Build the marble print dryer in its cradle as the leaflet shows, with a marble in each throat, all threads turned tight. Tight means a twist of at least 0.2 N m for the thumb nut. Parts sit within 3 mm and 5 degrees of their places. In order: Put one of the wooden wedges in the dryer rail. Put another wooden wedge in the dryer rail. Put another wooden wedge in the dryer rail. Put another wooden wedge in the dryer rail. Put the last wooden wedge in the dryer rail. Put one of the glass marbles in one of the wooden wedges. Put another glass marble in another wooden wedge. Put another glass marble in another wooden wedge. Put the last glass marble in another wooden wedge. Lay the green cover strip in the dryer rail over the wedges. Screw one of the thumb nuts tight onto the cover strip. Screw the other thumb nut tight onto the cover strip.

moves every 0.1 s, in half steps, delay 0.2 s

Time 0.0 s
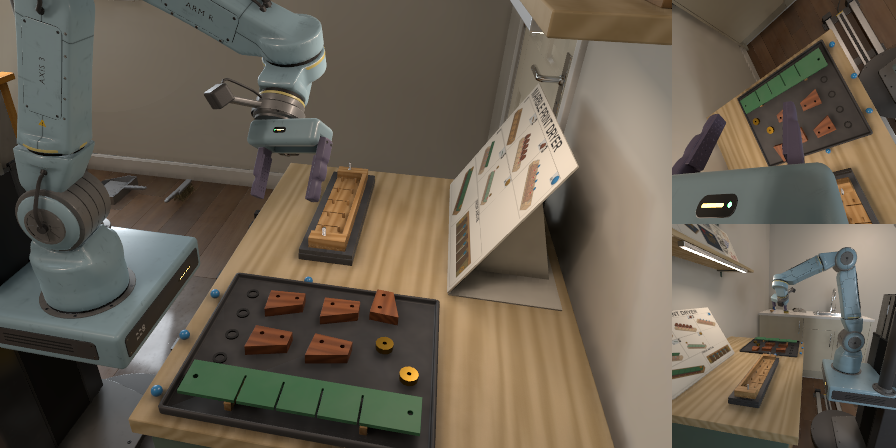C531 R477578393483574435414521547072e410512437

hold
B500504500
B500514500
B500527500
B500540500
B499549500
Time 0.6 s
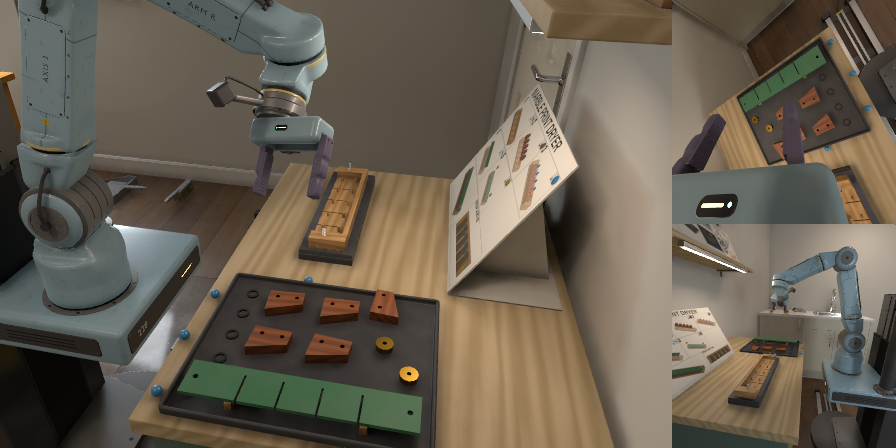C531 R478578398483574435414521547072e411512443

B499556500
B500559500
B500559500
B500554500
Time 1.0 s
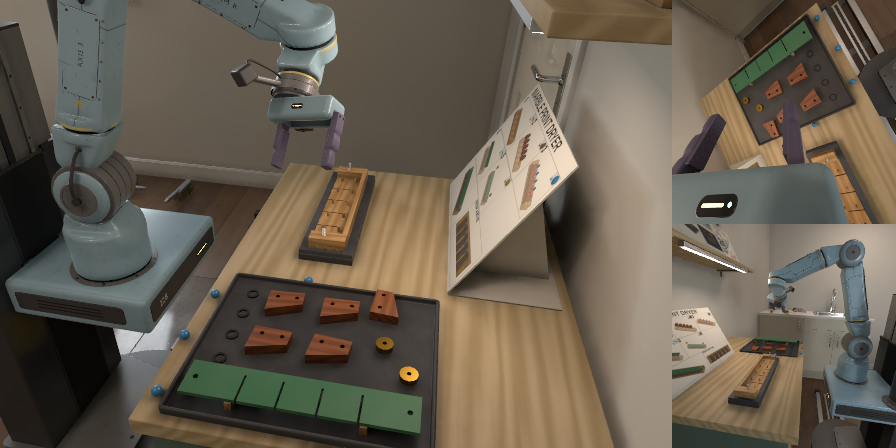C531 R482578421483574435414521547072e415512466

B500548500
B499538500
B499527500
B500514500
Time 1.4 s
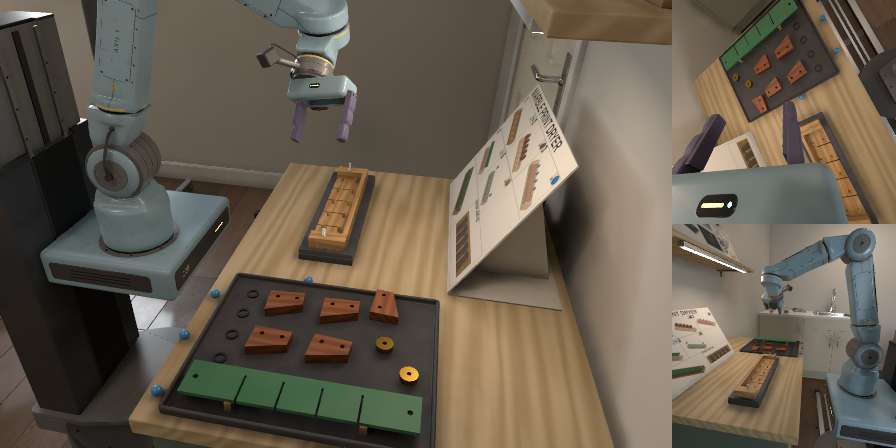C531 R486578442483574435414521547072e419512487

hold
hold
hold
hold
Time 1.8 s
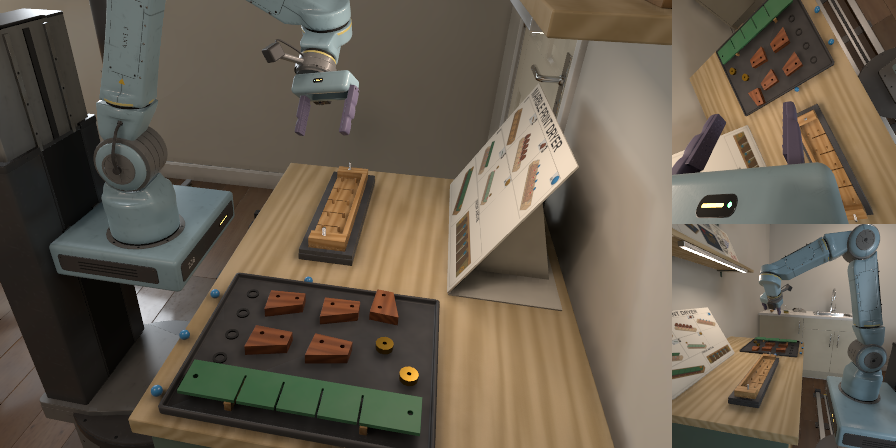C531 R487578446483574435414521547072e420512490

hold
R500502500
R500512500e500512500
R500528500e500530500
R500540500e500542500
R500540500e500542500
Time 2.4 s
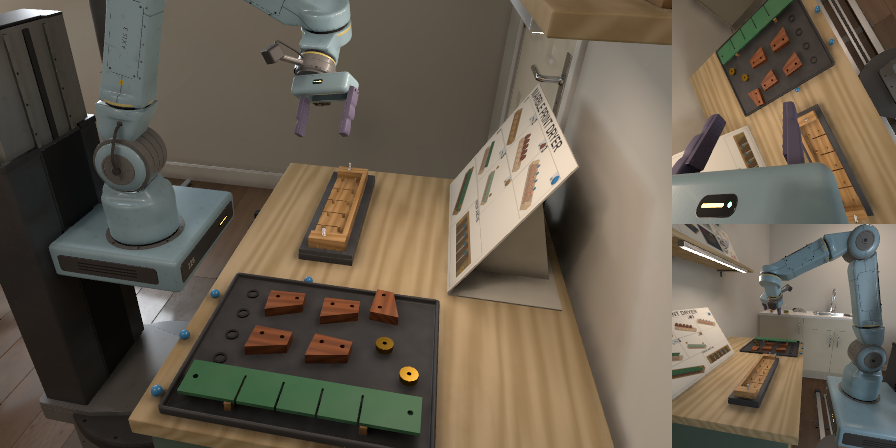C531 R487580446483574435414521547072e420515490

R500532500e500534500
R500516500e500518500
hold
hold
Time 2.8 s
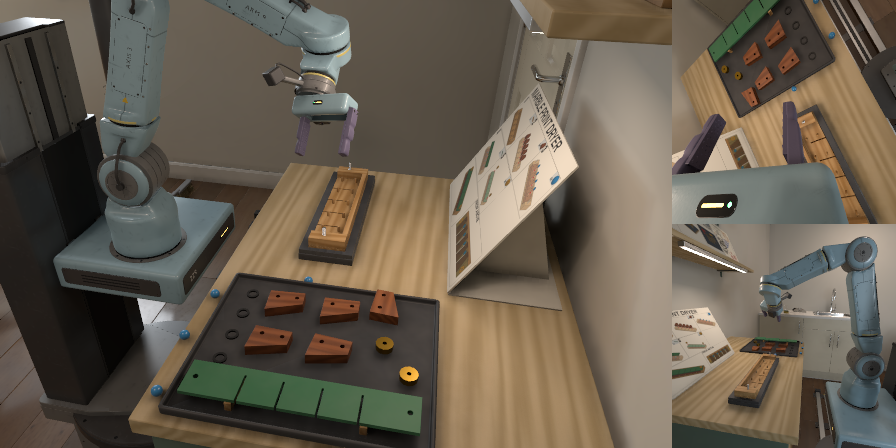C531 R487588446483574435414521547072e420522490

hold
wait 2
R502502499
R504504495
R505506490501498502500
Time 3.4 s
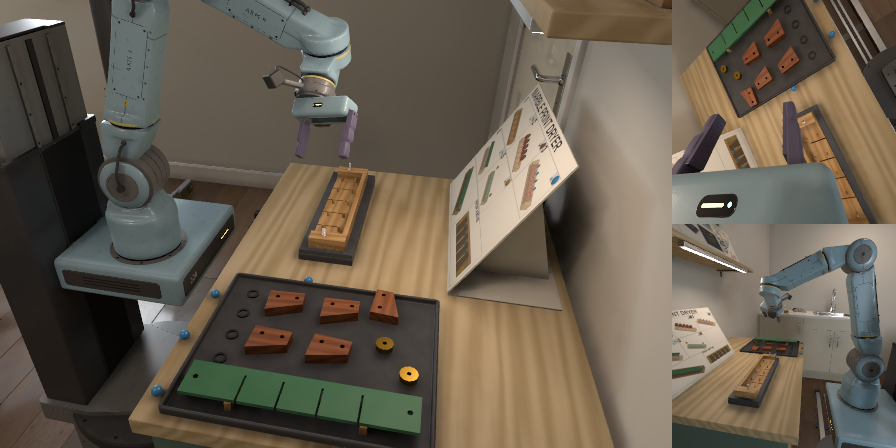C531 R487588446483574435414521547072e420522490

R508508483500496504500
R513512475500496504500
R516516469502496506500e523508481
R517520463503494505500e524510475
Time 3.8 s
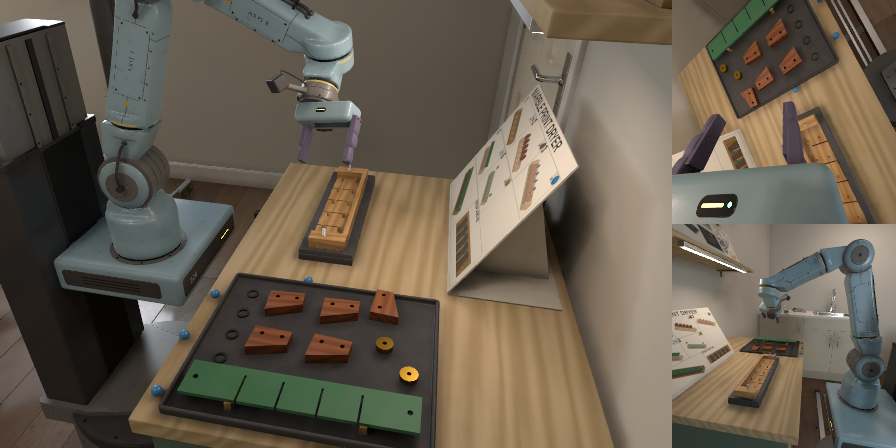C531 R489590442482574435413519545072e423523489

R518524458504494507500e526510474
R519528455504492507500e530512469
R518532446504492507500e530514465
R516534440507492507500e528516458
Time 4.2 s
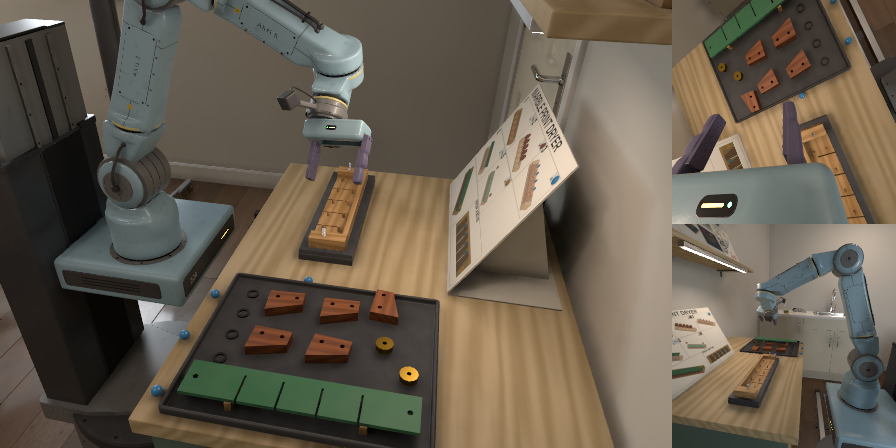C531 R493595433481575436410513541072e429525483

R514536439509492506500e526516455
R511538436508492505500e523518450
R509540433508492505500e519520448
R505542433509492504500e515520445
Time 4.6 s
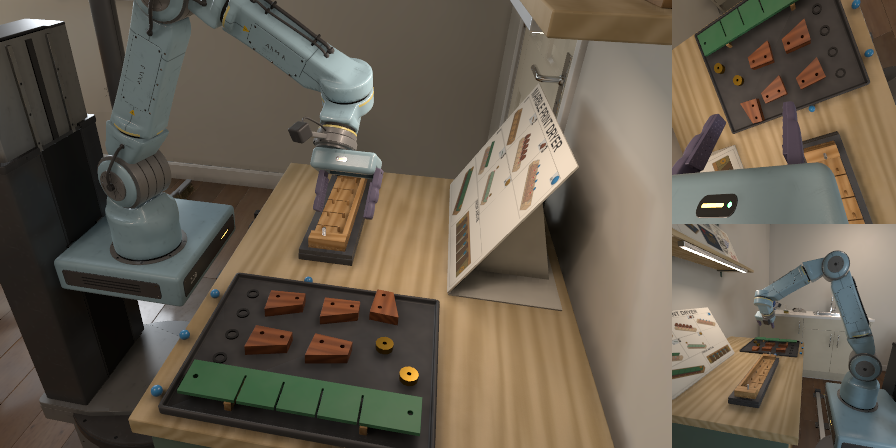C531 R496603420481577439407506537072e435529473

R501540435509492504500e510520444
R497538436510492501500e505520445
R496536438509492499500e500520448
R493532445507494500500e497520450
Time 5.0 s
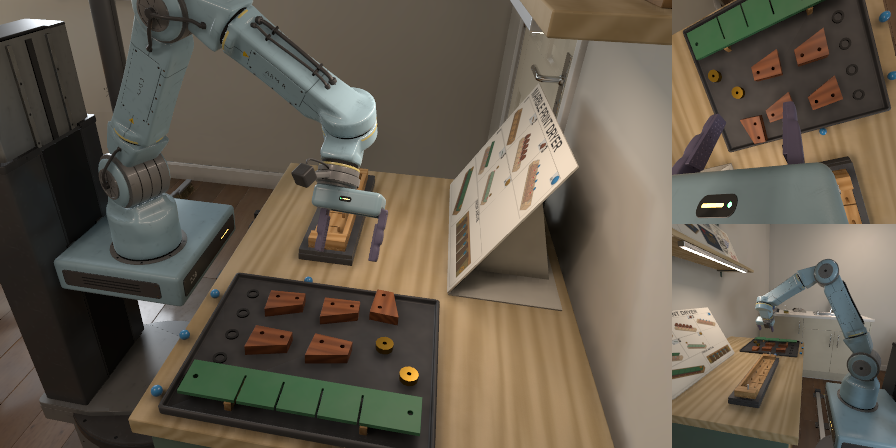C531 R496612405483581444405501531072e437533461

R493532448507496500500e496520453
R492526453506496498500e493516459
R492520462506496498500e493512467
R493516471e493510474
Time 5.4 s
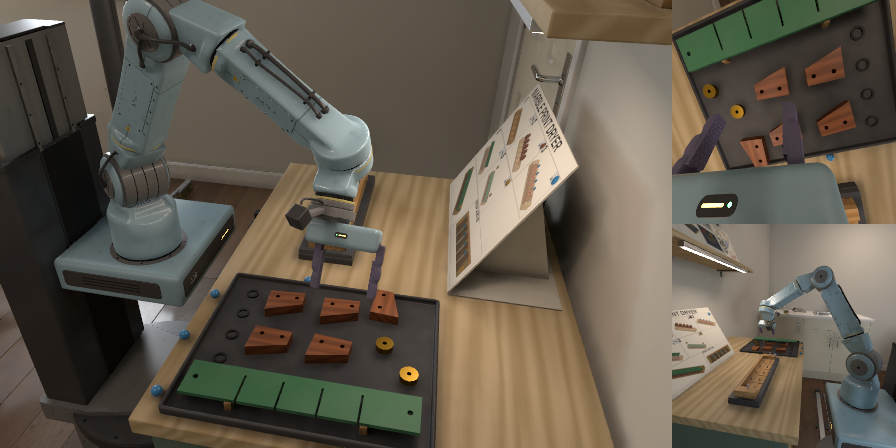C531 R494619394485584448404500528072e437537451

R494512480503498498500
R496508486
R498504494
hold
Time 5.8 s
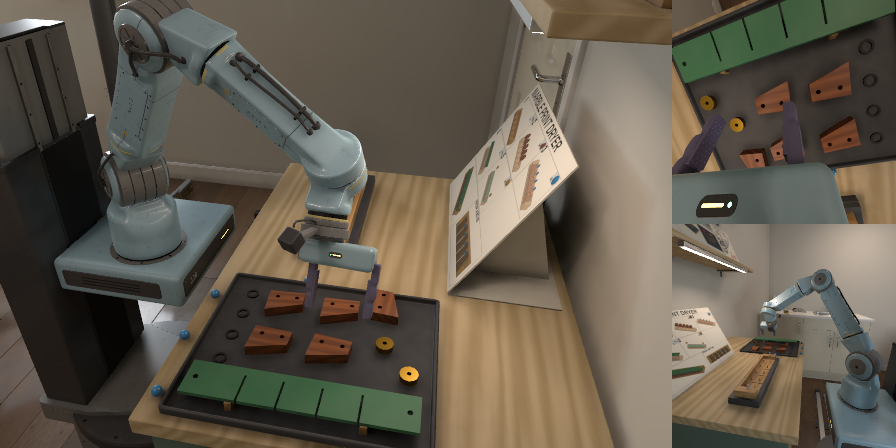C531 R493621389487586450403500526072e435539447

hold
hold
R496500500500500500497
R491500501
R494504502
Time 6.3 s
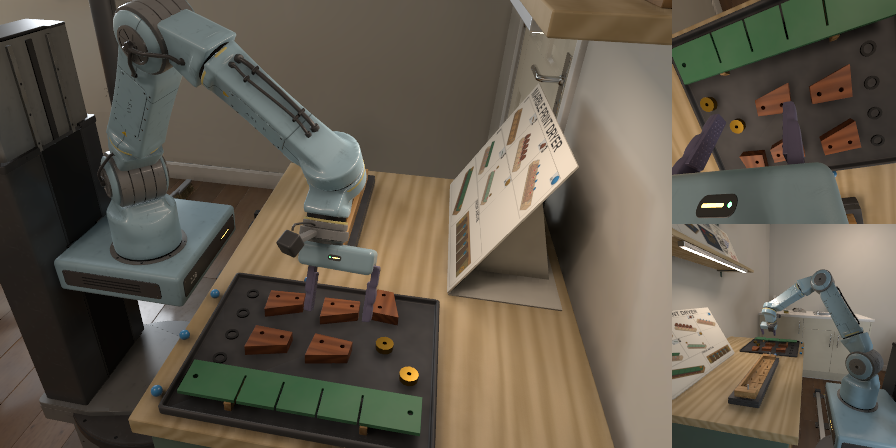C531 R493622389487586450403500526072e435539447

R498510501
R500520500
R500524500
R500526500
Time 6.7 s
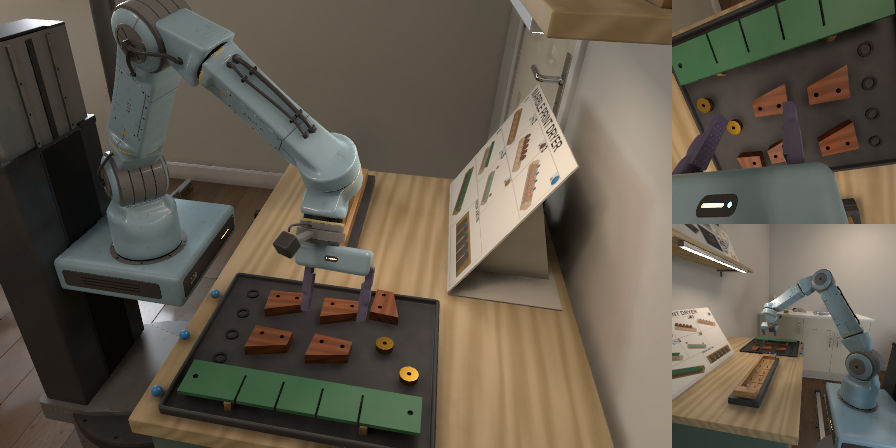C531 R492623389487586450403500526069e435539446

R500524500
R500518500
R500510500
R500504500
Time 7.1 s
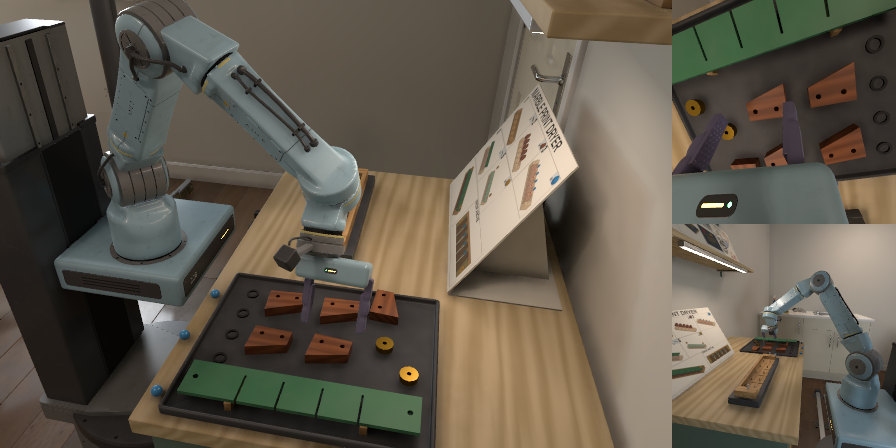C531 R492628389487586450403500526069e437541445

hold
hold
hold
hold
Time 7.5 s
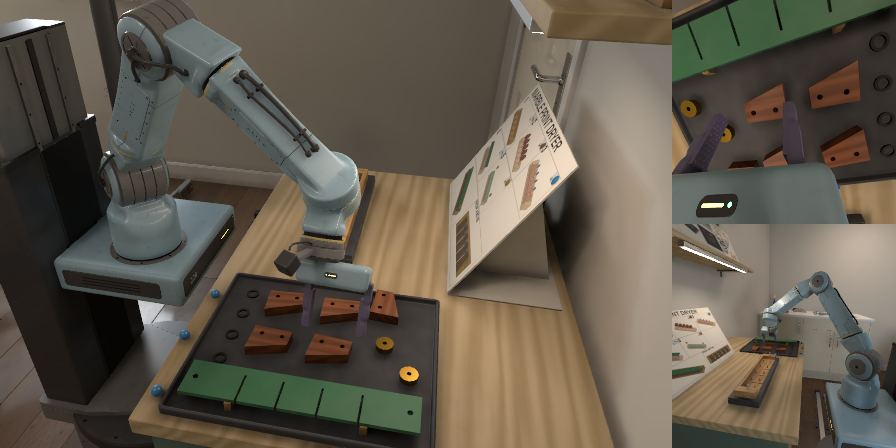C531 R492629389487586450403500526069e437541445

R498512501500502500500
R498524501500504500500
R498528501500504500500
R497526502500504500500
R498520501
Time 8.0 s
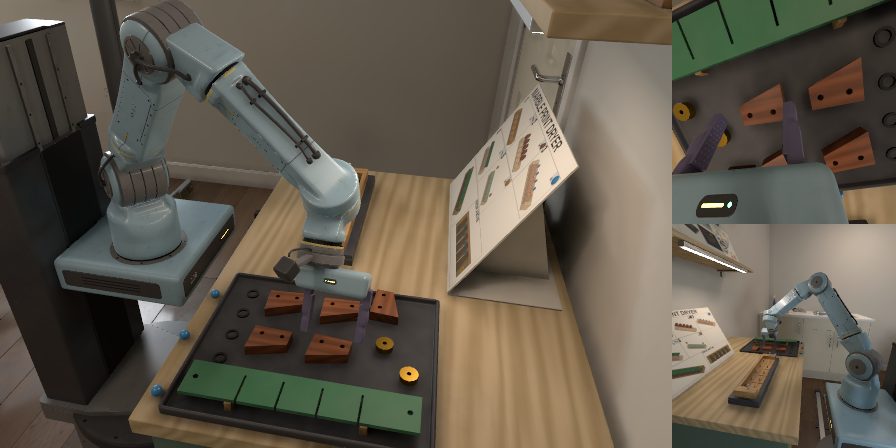C531 R491633389486586451404500528069e439543444

R502518499
R505512497
R506508498
R504502500
